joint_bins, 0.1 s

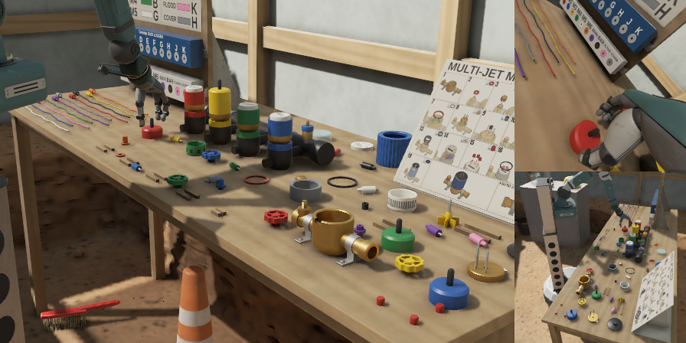R joints 7 49 113 -19 0, 596 -48 50, 0 0 -100, 99 -12 0, 65, tips 15 6 124, 24 86 125, 7 87 125. Torso joints 724. Base. Camera -943 -1023 504, 87 37 -32, 39 -92 1

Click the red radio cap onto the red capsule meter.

128 132 126 126 128 173 128 128 128 128 128 128 128 128 128 128 128 128 128
